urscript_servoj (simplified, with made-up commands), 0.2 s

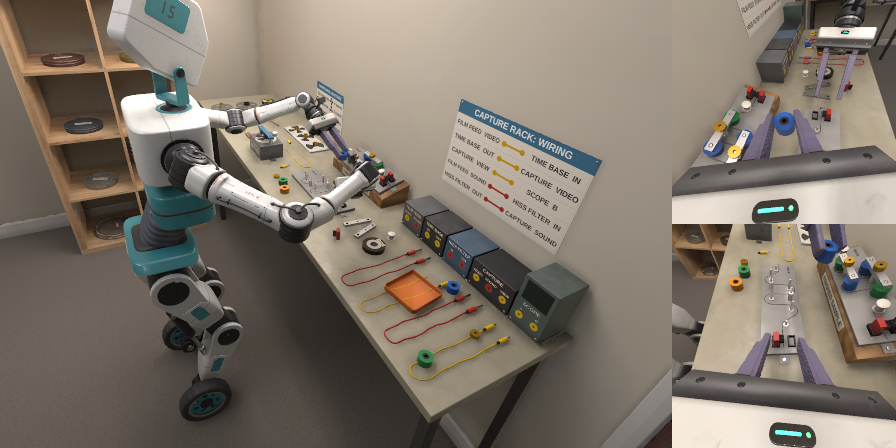R joints 66 49 -60 78 -69 72 -59, 564 -177 88, 12 70 -70, 98 -18 0, 50. L joints 67 17 -44 66 86 -68 141, 649 -21 169, 27 -78 -56, -95 -32 -1, 36. Torso joints 350. Base. Camera -90 -1221 818, 43 70 -57, 87 -48 7
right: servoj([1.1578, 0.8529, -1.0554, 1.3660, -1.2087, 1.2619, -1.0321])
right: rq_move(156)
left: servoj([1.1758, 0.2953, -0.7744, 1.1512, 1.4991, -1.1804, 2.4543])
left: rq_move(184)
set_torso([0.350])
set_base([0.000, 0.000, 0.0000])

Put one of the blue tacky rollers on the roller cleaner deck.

right: servoj([1.1148, 0.9497, -1.0363, 1.4311, -1.2291, 1.1582, -0.9301])
right: rq_move(148)
left: servoj([1.0271, 0.4240, -0.7596, 1.3649, 1.4606, -1.1189, 2.5321])
left: rq_move(254)
set_base([0.000, 0.000, -0.0001])
